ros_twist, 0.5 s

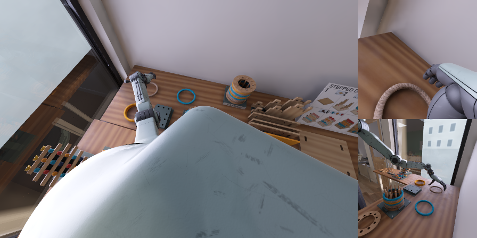R 648 -496 855, 1 -1 -100, 38 -93 2, 115, tips 20 -36 134, 27 148 134, 5 148 134, -16 149 130. Base. Head -57 64. Camera 64 -52 1672, 24 -37 -90, -84 -54 0

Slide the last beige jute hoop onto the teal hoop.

twist: {linear: {x: -0.001, y: -0.001, z: -0.035}, angular: {x: -0.01, y: 0.00, z: 0.00}}
gripper: {position: 0.115}
thumb: {thumb_x: 0.000, thumb_y: 0.000, thumb_z: 0.000}
index: {index_x: 0.000, index_y: 0.000, index_z: 0.000}
middle: {middle_x: 0.000, middle_y: 0.000, middle_z: 0.000}
ring: {ring_x: 0.000, ring_y: 0.000, ring_z: 0.000}
cmd_vel: {linear: {x: 0.000, y: 0.000}, angular: {z: 0.000}}
head: {pan: 0.00, tilt: 0.00}
